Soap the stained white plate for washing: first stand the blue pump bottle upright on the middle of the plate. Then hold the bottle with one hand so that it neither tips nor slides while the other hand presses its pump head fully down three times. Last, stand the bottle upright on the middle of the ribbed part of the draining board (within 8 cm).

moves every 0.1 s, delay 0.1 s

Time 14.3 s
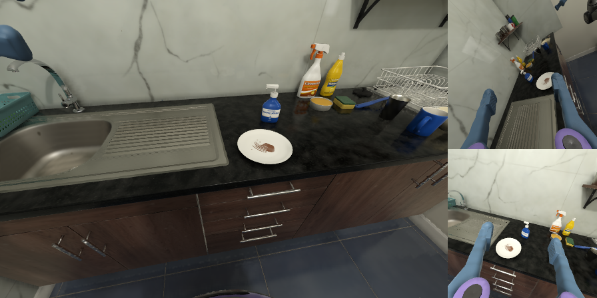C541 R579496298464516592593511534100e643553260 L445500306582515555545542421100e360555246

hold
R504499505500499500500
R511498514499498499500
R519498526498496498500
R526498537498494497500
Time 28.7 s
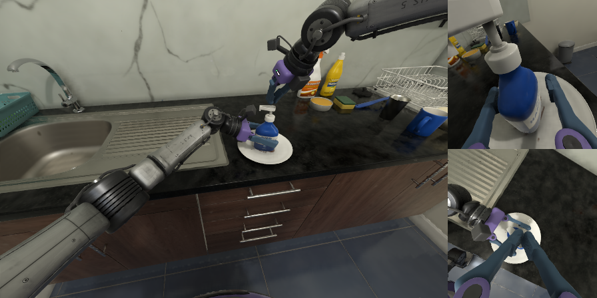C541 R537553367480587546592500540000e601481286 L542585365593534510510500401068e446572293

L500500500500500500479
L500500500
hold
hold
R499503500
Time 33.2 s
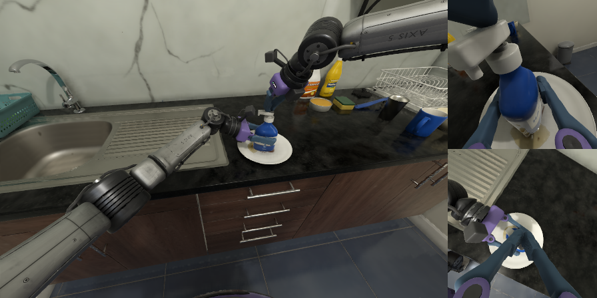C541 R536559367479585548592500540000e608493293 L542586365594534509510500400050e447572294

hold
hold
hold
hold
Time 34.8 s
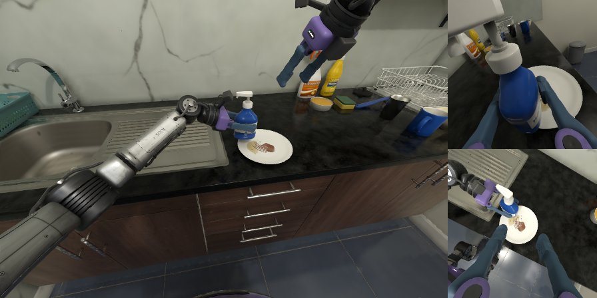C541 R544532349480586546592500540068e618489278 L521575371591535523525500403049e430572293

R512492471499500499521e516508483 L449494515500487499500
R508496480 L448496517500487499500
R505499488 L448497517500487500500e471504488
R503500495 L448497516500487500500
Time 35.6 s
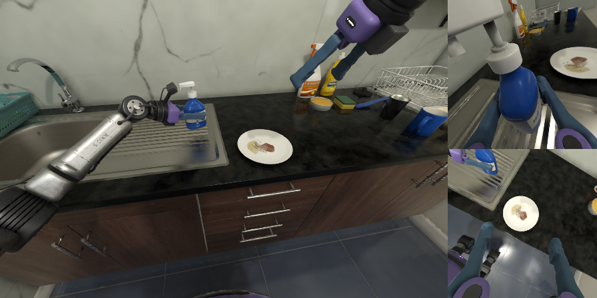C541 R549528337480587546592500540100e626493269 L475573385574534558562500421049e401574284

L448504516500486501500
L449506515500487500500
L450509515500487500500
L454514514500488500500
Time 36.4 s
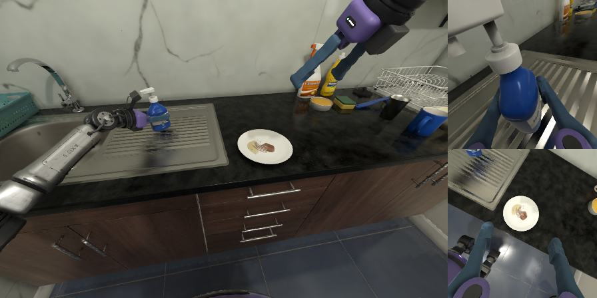C541 R549528337480587546592500540100e626493268 L437582396552534578584499445049e390575276

L500512500
L500509500
L500506500
R500500500
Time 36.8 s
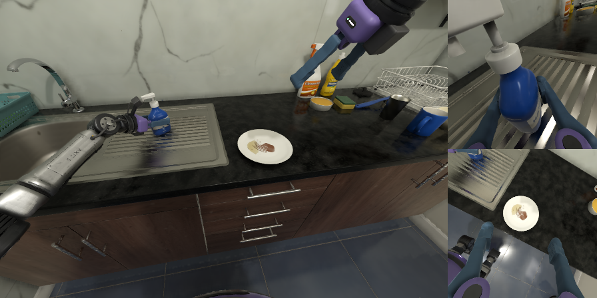C541 R549528337480587545592500540100e626493268 L437587396552534578584500445049e391577275

L501502499
hold
hold
hold
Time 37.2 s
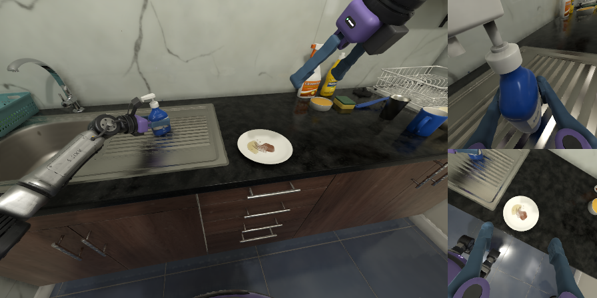C541 R549528337480587546592500540100e626493269 L437587396552534579584500445049e391578275

hold
L500501500500500500540
L500501500500500501540
L500500500500500501540
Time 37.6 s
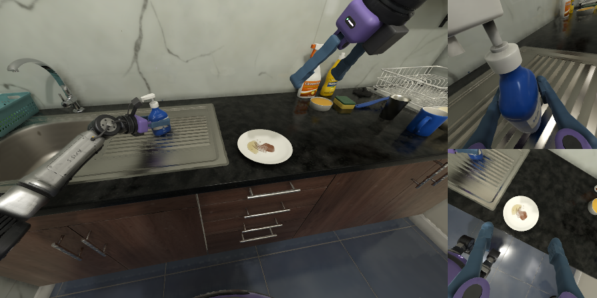C541 R549528337480587546592500540100e626493269 L437587396552534579584500445057e391578275

L499498499500500500531
L498499498
L497499496
L492497488
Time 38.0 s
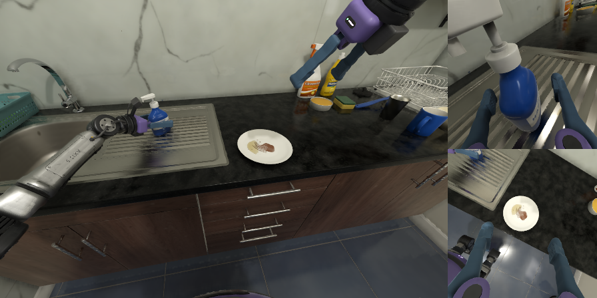C541 R549528337480587546592500540100e626493269 L437587396552534579584500445099e390578275

L486494479499500500500
L482489472
L479485468499501501500
L479481467
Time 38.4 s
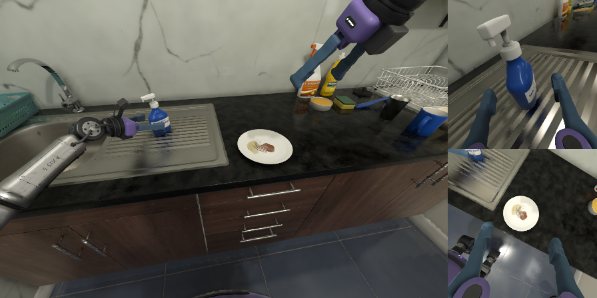C541 R549528337480587545592500540100e626493269 L430584386551535578584500445099e382578268

L480477469499500501500
L482477473
L485478478499501500500
L490484485499501500500
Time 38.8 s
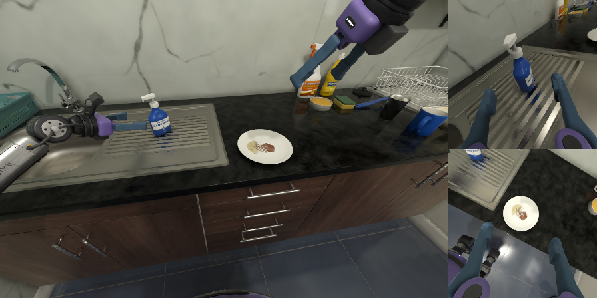C541 R549528337480587545592500540100e626493269 L421574373551537578584501445099e371573256

L495490492
L498495496
hold
hold
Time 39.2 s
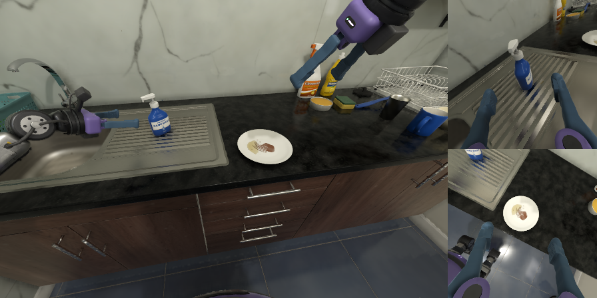C541 R549528337480587546592500540100e626493269 L419570369551537578583500445099e368570252

hold
hold
hold
hold
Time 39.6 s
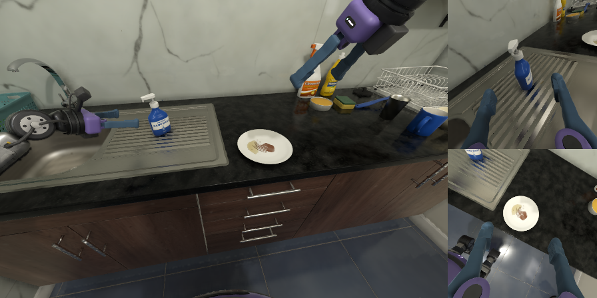C541 R549528337480587546592500540100e626493269 L419570369551537577583500445099e368570252

hold
hold
hold
hold
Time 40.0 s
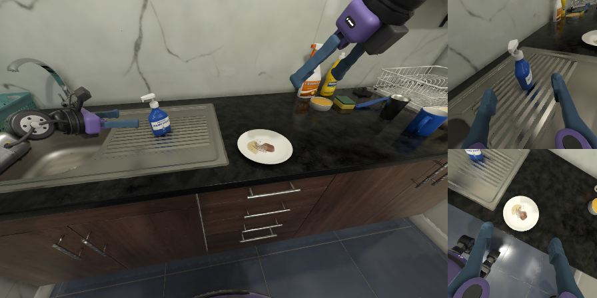C541 R549528337480587546592500540100e626493269 L419570369551537577583500445099e368570252

hold
hold
hold
hold
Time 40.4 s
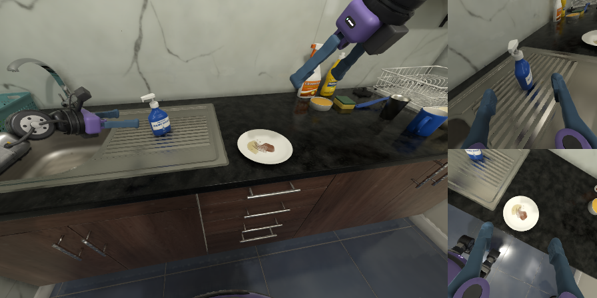C541 R549528337480587546592500540100e626493269 L419570369551537577583500445099e368570252

hold
hold
hold
hold
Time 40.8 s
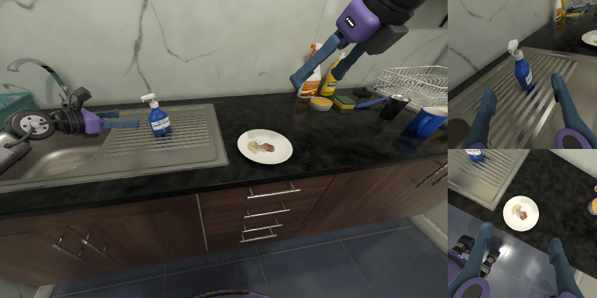C541 R549528337480587546592500540100e626493269 L419570369551537577583500445099e368570252

done
